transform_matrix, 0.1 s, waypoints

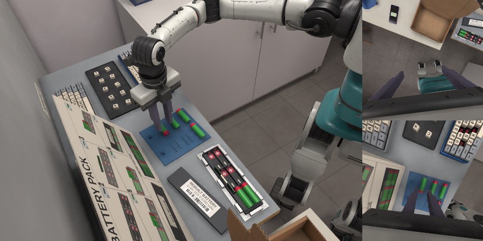R 357 -543 53, 0 1 -100, -96 28 0, 31. L 291 92 325, 0 0 -100, 0 -100 0, 128. Base. Camera 766 -168 719, -51 -39 -77, -52 85 -8
right matrix: -0.284 -0.959 0.001 0.357 -0.959 0.284 0.013 -0.543 -0.013 0.002 -1.000 0.053; gripper: 0.031
left matrix: 1.000 0.002 0.000 0.291 0.002 -1.000 -0.003 0.092 0.000 0.003 -1.000 0.325; gripper: 0.128
base: 0.000 0.000 0.000

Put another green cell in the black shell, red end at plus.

right matrix: -0.399 -0.917 -0.006 0.353 -0.917 0.399 -0.002 -0.556 0.004 0.005 -1.000 0.052
left matrix: 1.000 0.002 0.001 0.291 0.002 -1.000 -0.003 0.092 0.001 0.003 -1.000 0.325
